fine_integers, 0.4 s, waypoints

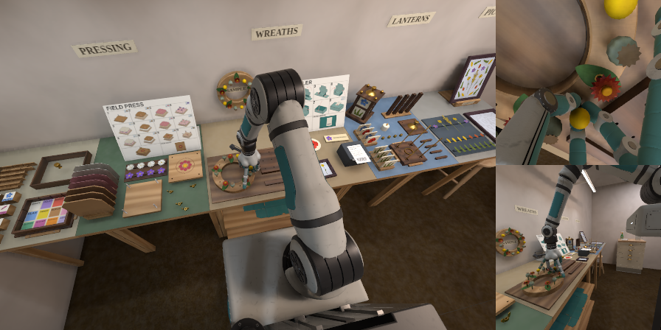R 571 53 54, -1 -7 -100, -15 -99 7, 5, tips 0 -9 146, 106 -35 135, 7 8 146, -7 8 146, -105 -34 136. Base. Camera 13 174 942, 55 -11 -83, -19 -98 0
57102,5278,5364,30617,-2298,-78,469,0,-934,14555,10582,-3454,13528,679,828,14631,-717,831,14592,-10538,-3408,13585,0,0,0

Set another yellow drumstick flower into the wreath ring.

57022,5300,5220,30617,-2302,-80,286,0,-850,14510,10576,-3441,13536,493,749,14545,-592,774,14524,-10638,-3408,13485,-5,-17,0
